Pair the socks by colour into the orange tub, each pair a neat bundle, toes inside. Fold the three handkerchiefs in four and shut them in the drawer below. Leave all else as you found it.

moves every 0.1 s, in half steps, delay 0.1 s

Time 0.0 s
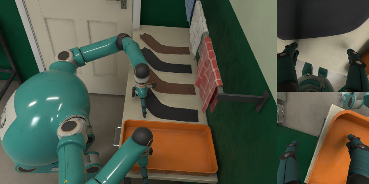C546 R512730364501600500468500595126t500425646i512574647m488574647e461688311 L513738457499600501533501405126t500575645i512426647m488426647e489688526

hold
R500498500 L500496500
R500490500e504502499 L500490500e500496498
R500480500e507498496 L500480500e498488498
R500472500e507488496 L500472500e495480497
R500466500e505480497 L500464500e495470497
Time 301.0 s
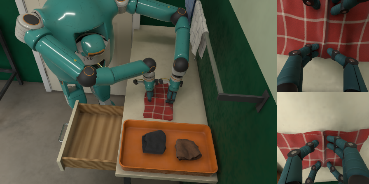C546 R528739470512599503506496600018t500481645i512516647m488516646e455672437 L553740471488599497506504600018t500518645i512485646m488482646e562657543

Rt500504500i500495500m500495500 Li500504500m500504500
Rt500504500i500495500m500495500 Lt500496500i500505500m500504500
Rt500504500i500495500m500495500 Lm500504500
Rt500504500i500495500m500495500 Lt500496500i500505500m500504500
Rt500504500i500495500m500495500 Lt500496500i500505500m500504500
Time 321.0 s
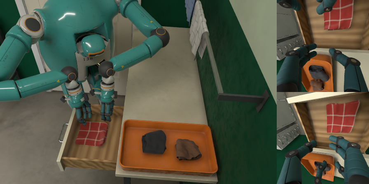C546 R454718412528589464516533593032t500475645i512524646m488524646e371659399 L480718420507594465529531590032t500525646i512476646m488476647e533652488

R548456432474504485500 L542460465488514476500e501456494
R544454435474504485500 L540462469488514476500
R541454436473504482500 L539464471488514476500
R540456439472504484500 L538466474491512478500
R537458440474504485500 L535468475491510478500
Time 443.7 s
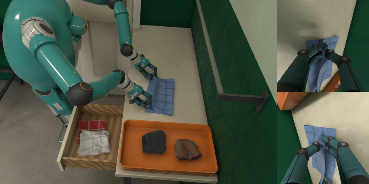C546 R526735456570571491430571509000t500495646i512503647m488502646e454662401 L534736511570571491570429491000t500506646i512499646m488499647e474655576

L498502500
R500500500
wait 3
Ri500482491m500484492 Lt500477487i500517491
Rt500514491i500490494m500492495 Lt500486491i500509494m500509494
R500498500t500497497i500506499m500507499 Lt500503498i500493499m500493499
Rt500484499i500517500m500517500 Lt500514500i500484500m500481500
Rt500482500i500519500m500519501 Lt500517501i500481501m500481501
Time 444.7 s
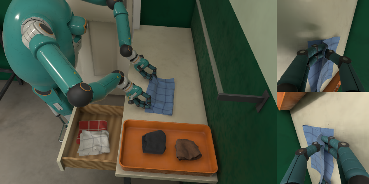C546 R526736456570571491430571508001t500490644i512508646m488508645e454662401 L534737511570571491570429491001t500510645i512492646m488492646e474655576

Rt500486501i500515501 Li500485501m500484501
Rt500495501i500506501m500506501 Lt500505500i500493500m500493500
Li500498500m500498500
hold
R500500500 L500498500
R500498500i500501500
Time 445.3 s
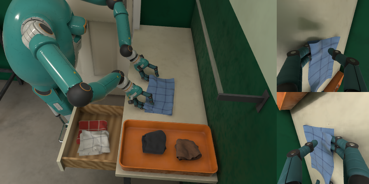C546 R526735456570571491430571508026t500478646i512521647m488521646e454662401 L534737511570571491570429491027t500522645i512479646m488478646e474655576

R500496500 L500496500
R500496500
R500496500 L500496500
R500496500
hold
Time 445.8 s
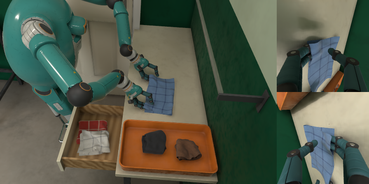C546 R525735456570571491430571508027t500478646i512521647m488521647e453661401 L534736511570571491570429491027t500522645i512479647m488478646e474654576

hold
hold
R496498500 L494500501
R488498501 L488498501
R482500502 L482498502
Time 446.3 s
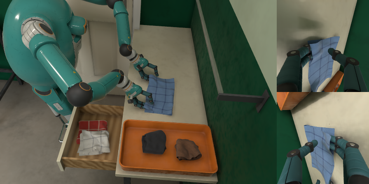C546 R524734456570571491430571508027t500478646i512522647m488521647e453661401 L532736511570571491570429491027t500522645i512479647m488479646e474654577

R478500504 L478498504
R474498502 L476500504
R474498502 L476500502
R476498504 L474498502
R476496504 L474498504
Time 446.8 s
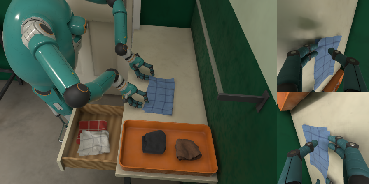C546 R518734457570571491430571508027t500478646i512522647m488521647e451661399 L526736511570571491570429491027t500522645i512479647m488479646e474653579

R476496504i500499500e496494496 L476496504
R476496502502502500500e496494496 L478496504
R478496502 L480496502e502490502
R480496502500500500500 L480496502
R486496501 L486494501
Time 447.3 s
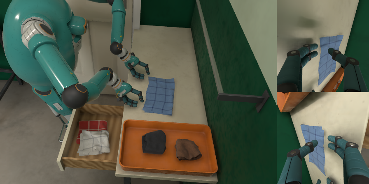C546 R511732457570571491430571509026t500478646i512521647m488521647e450660398 L520734512570571491570429491027t500522645i512479647m488479646e475652580

R490498501 L490498501
hold
hold
hold
R499486506502502504500t500495500i500505500m500505500 L500486502498494502500t500505500i500495500m500495500
R499468512503504506500 L499470506496488502500
